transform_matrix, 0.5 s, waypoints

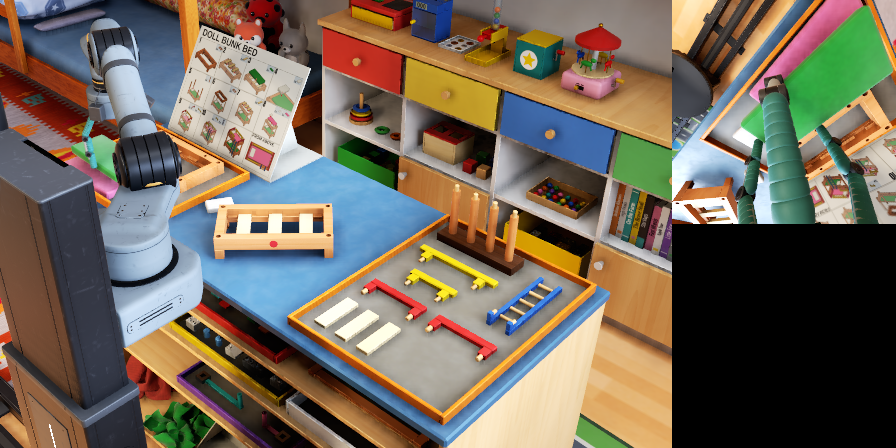R 386 548 78, 1 -1 -100, 5 100 -1, 110. Base. Camera -579 -1075 1106, 61 57 -55, 69 -73 1
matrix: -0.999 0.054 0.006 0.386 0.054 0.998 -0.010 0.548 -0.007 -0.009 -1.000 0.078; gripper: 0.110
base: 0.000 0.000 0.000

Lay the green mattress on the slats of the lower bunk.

matrix: -0.999 0.054 0.007 0.386 0.054 0.999 0.001 0.545 -0.007 0.001 -1.000 0.080; gripper: 0.100
base: -0.001 -0.067 0.000
